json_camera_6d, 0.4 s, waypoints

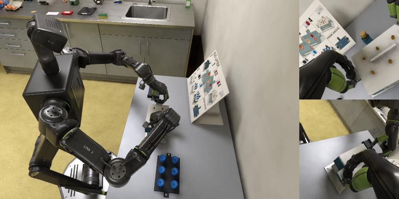R 31 149 1016, -1 71 70, -36 -66 66, 23, tips 15 28 124, 24 65 125, 6 67 125, -10 40 66, -21 39 60. L 58 7 1163, -1 71 70, -99 -12 10, 24, tips 14 -26 125, 24 -64 126, 6 -66 126, -10 -40 66, -21 -39 60. Base. Camera 938, 1 -71 -70
{"right": {"position": [0.031, 0.149, 1.016], "rotation": [-0.932, 0.246, -0.266, -0.362, -0.657, 0.661], "gripper": 0.023, "thumb": [0.015, 0.028, 0.124], "index": [0.024, 0.065, 0.125], "middle": [0.006, 0.067, 0.125], "ring": [-0.010, 0.040, 0.066], "little": [-0.021, 0.039, 0.060]}, "left": {"position": [0.058, 0.007, 1.163], "rotation": [-0.155, 0.691, -0.706, -0.988, -0.117, 0.103], "gripper": 0.024, "thumb": [0.014, -0.026, 0.125], "index": [0.024, -0.064, 0.126], "middle": [0.006, -0.066, 0.126], "ring": [-0.010, -0.040, 0.066], "little": [-0.021, -0.039, 0.060]}, "base": [0.000, 0.000, 0.000]}

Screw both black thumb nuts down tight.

{"right": {"position": [0.031, 0.149, 1.017], "rotation": [-0.997, 0.043, -0.063, -0.075, -0.702, 0.708], "gripper": 0.004, "thumb": [0.018, 0.048, 0.117], "index": [0.022, 0.052, 0.122], "middle": [0.006, 0.053, 0.121], "ring": [-0.010, 0.040, 0.063], "little": [-0.020, 0.039, 0.057]}, "left": {"position": [0.057, 0.007, 1.164], "rotation": [-0.437, 0.628, -0.644, -0.899, -0.319, 0.299], "gripper": 0.006, "thumb": [0.017, -0.050, 0.117], "index": [0.022, -0.053, 0.122], "middle": [0.005, -0.054, 0.121], "ring": [-0.010, -0.040, 0.063], "little": [-0.020, -0.039, 0.057]}, "base": [0.000, 0.000, 0.000]}
